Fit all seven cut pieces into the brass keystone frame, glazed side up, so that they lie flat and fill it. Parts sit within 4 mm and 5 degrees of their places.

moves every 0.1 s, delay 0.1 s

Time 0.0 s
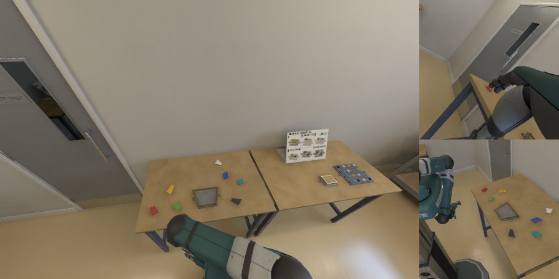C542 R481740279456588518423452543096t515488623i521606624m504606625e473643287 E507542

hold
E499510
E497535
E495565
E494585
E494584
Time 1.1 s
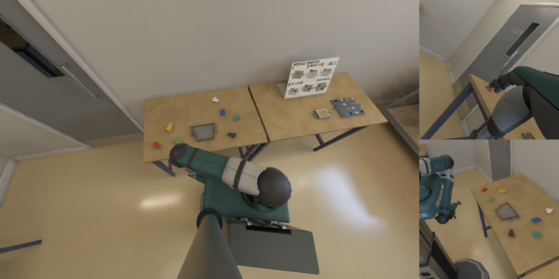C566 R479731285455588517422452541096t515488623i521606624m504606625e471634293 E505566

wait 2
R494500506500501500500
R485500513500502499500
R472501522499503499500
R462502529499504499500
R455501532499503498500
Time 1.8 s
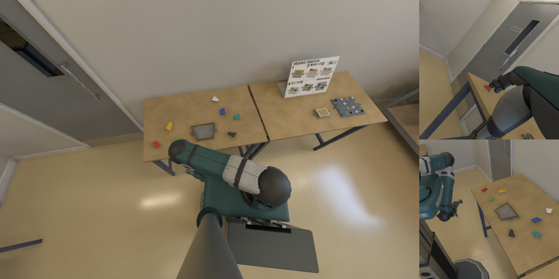C566 R473732290456588518423453543096t515488623i521606624m504606625e471629296 E505566

R454500533499502498500
R458498534499503496500
R466494535497504494500
R480486536495506490500
R494479536493507486500
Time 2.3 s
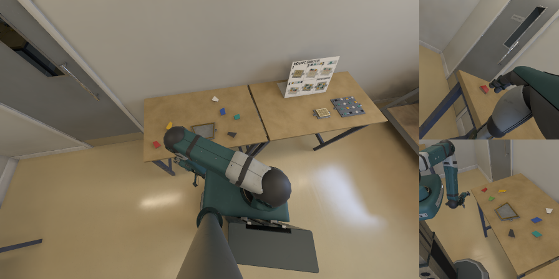C566 R452732308463591517423459549096t515488623i521606624m504606625e471611302 E505566

R503474534491507483500
R507470531489507483500
R508467529489506483500
R509465526489505483500
R509463523488505483500
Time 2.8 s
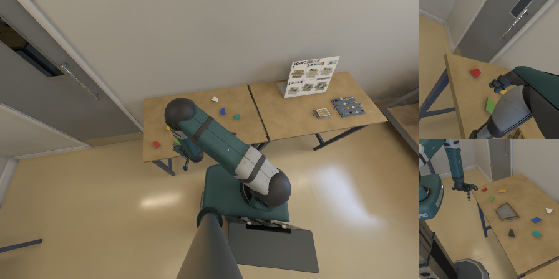C566 R452718324490599504423490562096t515488623i521606624m504606625e481581308 E505566

R509460521487504483500
R509457519487504483500
R509455517487503484500
R508452515487503484500
R507450514486502484500
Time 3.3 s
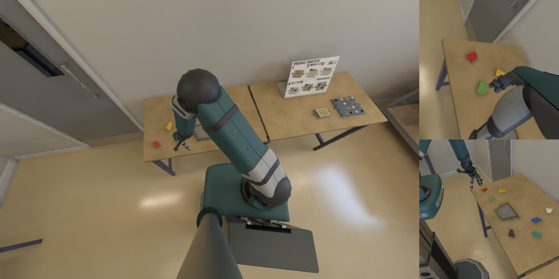C566 R458697333519596481430527566096t515488623i521606624m504606625e495557305 E505566

R507449513486502485500
R506451511487502486500
R504461508490501490500
R502474505493500493500
R501487502496500496500
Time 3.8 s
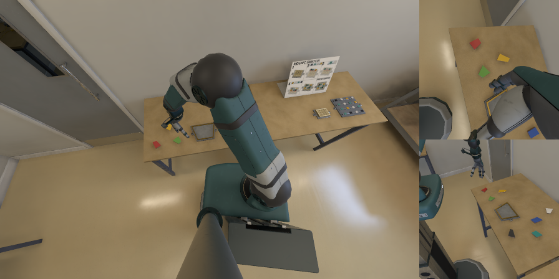C566 R462673338538584461441555560096t515488623i521606624m504606625e504548302 E505566

R500496501
hold
hold
hold
R500501500
R500505500e500505500
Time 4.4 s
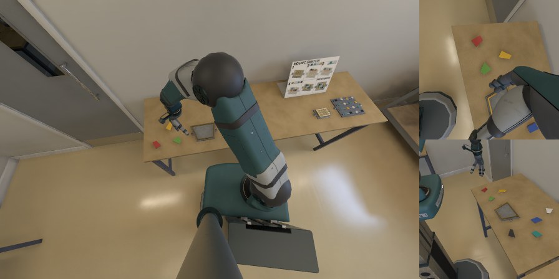C566 R463668339542580457444560557096t515488623i521606624m504606625e504548302 E505566

R500511500e500511500
R500516500e501517499
R500521500e500521500
R501526500e499524501
R501527500e498524502
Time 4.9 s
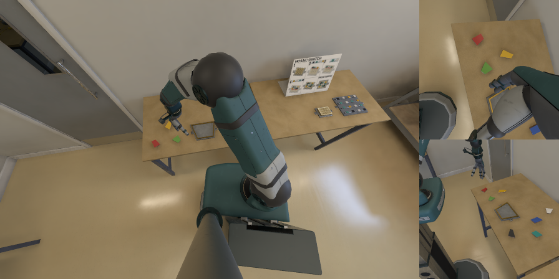C566 R462669339542580457444560557096t515488623i521606624m504606625e504548302 E505566

R500524500e499522501
R500521500e500521500
R500521500e500521500
R500520500e500520500
R500519500e500519499
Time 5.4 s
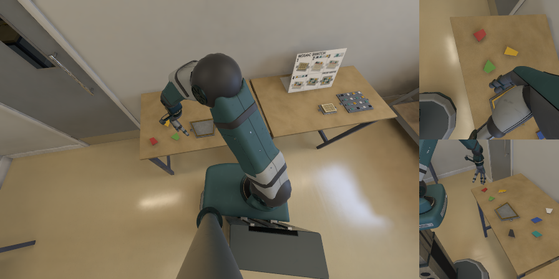C566 R463670339542580457444560557096t515488623i521606624m504606625e503549303 E505566

R500520500e500520500
R501520500e500520500
R501519500e501519499
R500519500e501520499
R500521500e500522500
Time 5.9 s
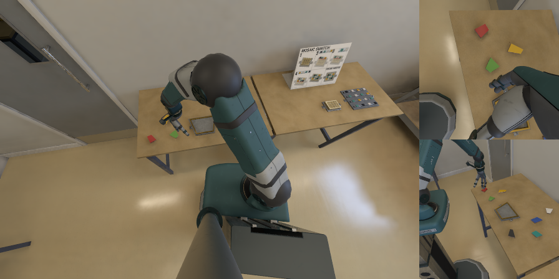C566 R463670339542580457444560557096t515488623i521606624m504606625e503548303 E505566

R500521500e500522500
R500521500e500521500
R500521500e500521500
R500521499e500521500
R500520500e500521499
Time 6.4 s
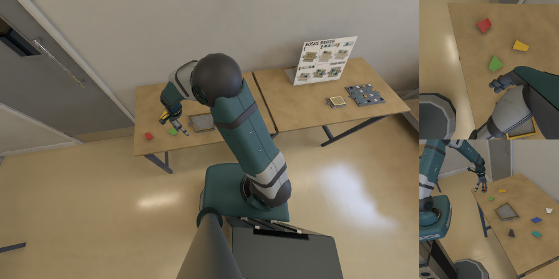C566 R463670339542580457444560557096t515488623i521606624m504606625e503550302 E505566

R500517500e502519498
R501512500e502515498
R501506500e501508499
R500502500
hold
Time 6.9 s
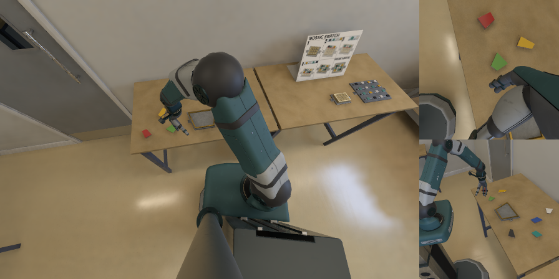C566 R463668339542580457444560557096t515488623i521606624m504606625e504547302 E505566

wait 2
Ri501508497m500502500
Ri502506498
Ri502506498
Ri501506497
Ri501506497
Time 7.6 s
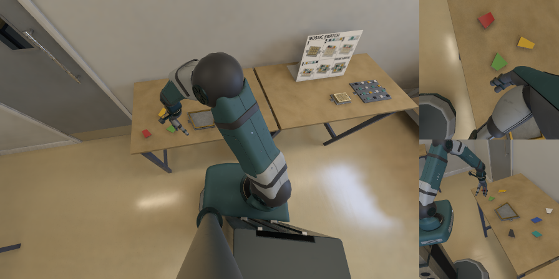C566 R462668339542580457444560557096t515488623i523612622m504608625e504548302 E505566

hold
Ri501506497
Ri500506497
Ri500506497
Ri500505497
Ri501505497
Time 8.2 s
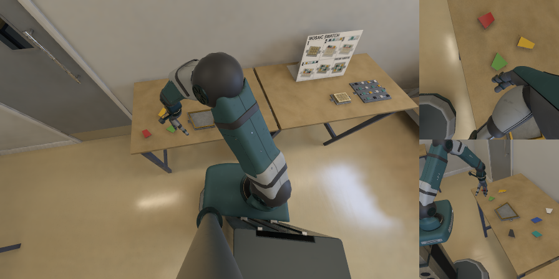C566 R462668339542580457444560557096t515488623i524620618m504608625e504548302 E505566

Ri501505496
Ri501505496 B500500501
Ri500505496 B501500508
B502500522
B504500539
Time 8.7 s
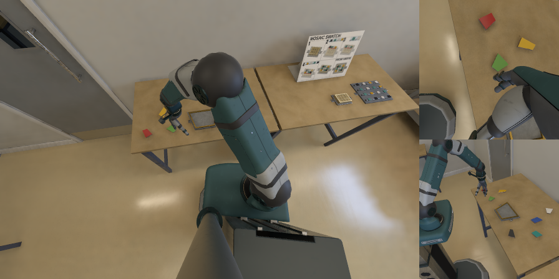C566 R462668339542580457444560557096t515488623i524625615m504608625e504548302 E505566

R499500499i501505496 B506500553
Ri501505496 B507500563
B507500570
R500500499i500505496 B507501572
Ri500505496 B507501571
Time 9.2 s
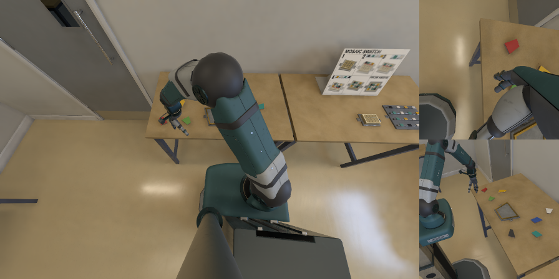C566 R462669339542580457444560557096t515488623i525627613m504608625e505548302 E505566

Ri500505496 B507500566
Ri500505496 B506500556
Ri501505496 B505500544
Ri501505496 B503500530
R501500501i501505496 B502500514
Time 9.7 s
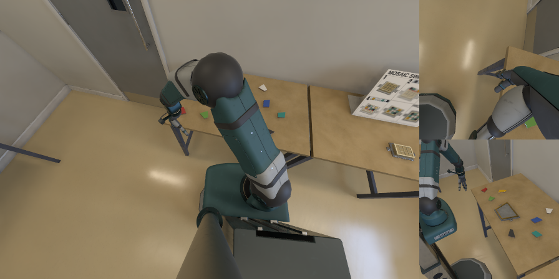C566 R462669338542580457444560557096t515488623i525632609m504608625e504548302 E505566

R502500501 B508500503
Ri500502498 B520500499
Ri500502498 B535500499
B548500499
R500500502 B557500500
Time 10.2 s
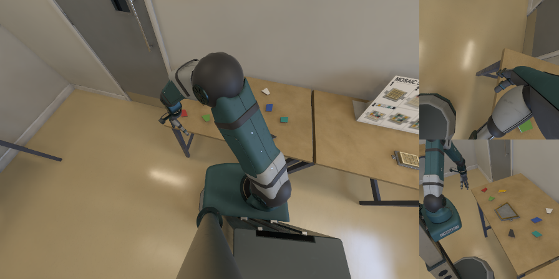C566 R463668339542580457444560557096t515488623i525634607m504608625e504548300 E505566

B560500500
B559500500
Ri500502498 B553500500
B542500500
B529500500
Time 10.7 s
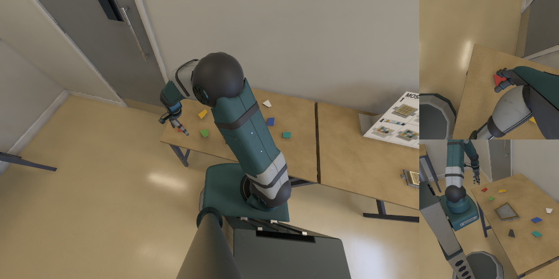C566 R463669338542580457444560557096t515488623i525635607m504608625e504548299 E505566

B514500500
hold
hold
hold
hold
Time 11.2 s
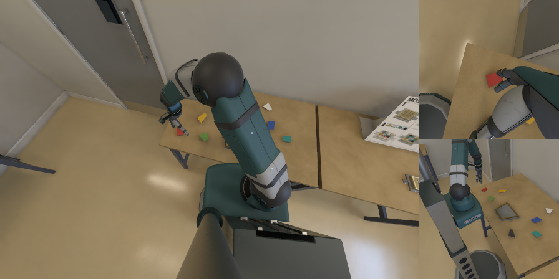C566 R463668339542580457444560557096t515488623i525635607m504608625e504548302 E505566

R498502499500506500500
R494505497500513500500
R488509495500523500500
R483512495500531500500
R480514496500536500500
